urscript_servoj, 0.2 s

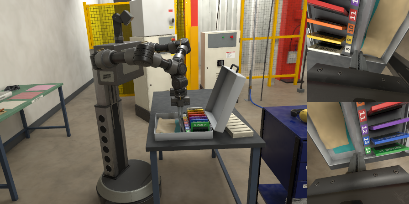R joints 99 16 -122 86 -61 10 46, 569 -169 131, 0 0 -100, 91 42 0, 2. L joints 97 -1 -114 92 -66 6 118, 484 14 132, 0 0 -100, -91 -42 0, 2. Torso joints 793. Base. Camera 1057 -1415 662, -45 84 -31, 89 46 -6
servoj([1.7277, 0.2802, -2.1222, 1.5069, -1.0725, 0.1795, 0.7958]) # right
rq_move(249) # right
servoj([1.6868, -0.0117, -1.9851, 1.6137, -1.1543, 0.1015, 2.0561]) # left
rq_move(250) # left
set_torso([0.793])
set_base([0.000, 0.000, 0.0000])

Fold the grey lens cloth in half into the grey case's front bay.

servoj([1.7211, 0.3237, -2.1156, 1.5860, -1.0538, 0.1179, 0.8248]) # right
rq_move(255) # right
servoj([1.6793, -0.0346, -1.9905, 1.6527, -1.1599, 0.0572, 2.1131]) # left
rq_move(255) # left
set_torso([0.792])
set_base([0.000, 0.000, 0.0001])
